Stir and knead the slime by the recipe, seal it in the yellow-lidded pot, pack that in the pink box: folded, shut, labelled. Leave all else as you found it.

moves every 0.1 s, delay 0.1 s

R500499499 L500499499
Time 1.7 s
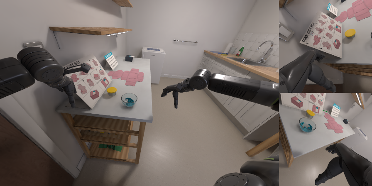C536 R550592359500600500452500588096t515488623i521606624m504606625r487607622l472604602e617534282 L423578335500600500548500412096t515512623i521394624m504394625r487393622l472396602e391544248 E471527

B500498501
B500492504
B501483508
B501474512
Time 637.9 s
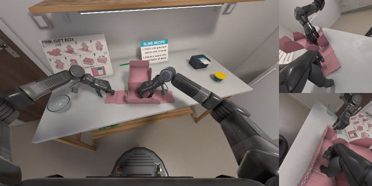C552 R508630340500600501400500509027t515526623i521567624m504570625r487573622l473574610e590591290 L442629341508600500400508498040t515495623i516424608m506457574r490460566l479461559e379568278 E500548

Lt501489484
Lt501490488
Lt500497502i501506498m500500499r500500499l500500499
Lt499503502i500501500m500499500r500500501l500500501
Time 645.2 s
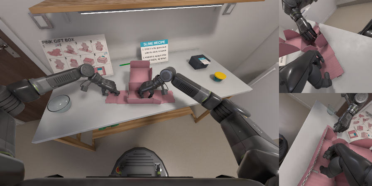C552 R508631340500600501400500509029t515524624i521567624m504571625r487573622l473574610e590591290 L449629341499600500400499499020t517476603i517425607m506456574r490460566l479461559e382565283 E500548

L500489501500500481500t499505503
L500490501500499481500t500506503
L501491501500499481500
L503491501500500481500t500501501e497512493
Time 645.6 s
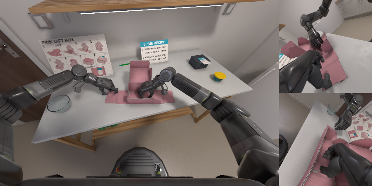C552 R508631340501600501400500509029t515524624i521567624m504570625r487573622l473574610e590591291 L451625342526597500403526499026t517481606i517425607m506456574r490460566l479461559e379571278 E500548

L504492501500500481500
L504494501500500487500
L505497501
L508497501
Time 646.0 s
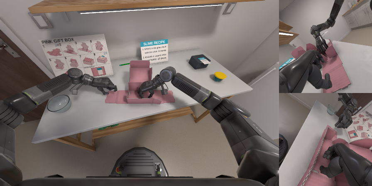C552 R508630340501600501400501509029t515524624i521566624m504570625r487573622l473574610e590591291 L453622341543590501410543499026t516481607i517425607m506456574r490460566l479461559e379574277 E500548

L508497501499500499500
hold
hold
hold
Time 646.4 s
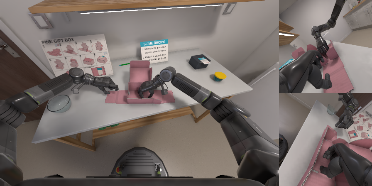C552 R508630340501600501400501510029t515524624i521566624m504570625r487573622l473574610e590591291 L455621342544590500410544499026t516481607i517425607m506456574r490460566l479461559e380574277 E500548

L491503501500500507500
L482506501501500514500
L478509501501500517500
L481513501500500517500
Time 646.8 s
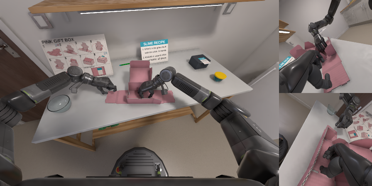C552 R508630340501600501400501509029t515524624i521566624m504570625r487573622l473574610e590591291 L448624342530595501405530499026t516481607i517425607m506456574r490460566l479461559e378571277 E500548

L486518501499500517500e502489506
L491521501500500516500
L496515501500500511500
hold
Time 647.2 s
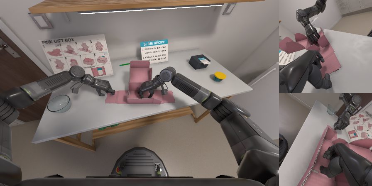C552 R508631340501600501400500510029t515524624i521566624m504570625r487573622l473574610e590591291 L443631342509600500400509499026t516481607i517425607m506456574r490460566l479461559e379568279 E500548

hold
hold
L501504501
L502509501
L502511500
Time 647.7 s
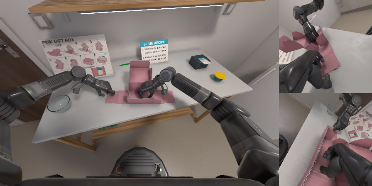C552 R508631340501600501400501509029t515524624i521566624m504570625r487573622l473574610e590591291 L443632342509600500400509499026t516481607i517425607m506456574r490460566l479461559e380569280 E500548

L502510501
L502506501
hold
L506502500t500501500
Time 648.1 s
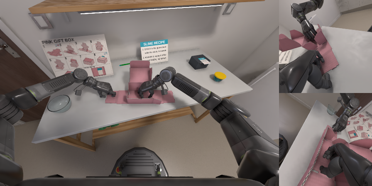C552 R508631340501600501400501510029t515524624i521566624m504570625r487573622l473574610e590591291 L443635342509600501400509499026t516481606i517425607m506456574r490460566l479461559e380570280 E500548

L510502500
L512502500
L512502500499500501500
L511498500499501506500
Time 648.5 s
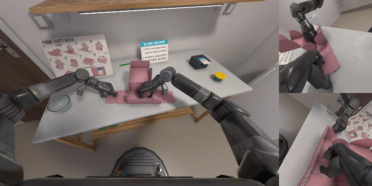C552 R508631340501600501400501510029t515524624i521566624m504570625r487573622l473574610e590591291 L446635342508600501400508499027t516483607i517425607m506456574r490460566l479461559e381570281 E500548

L511494500499501512500
L511491500499500515500t501496499e509480515
L511491500500500517500
L511492499500501518500t500493497
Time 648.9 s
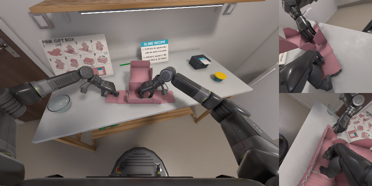C552 R508630340501600501400501509030t515523624i521566624m504569624r487573622l473574610e591591290 L448633342494600500400494499031t517486608i517425607m506456574r490460566l479461559e384565285 E500548

L511493499500501519500
L512493499499500519500t499491495
L513494500499500519500t499491495
L514495500500500518500t500490494
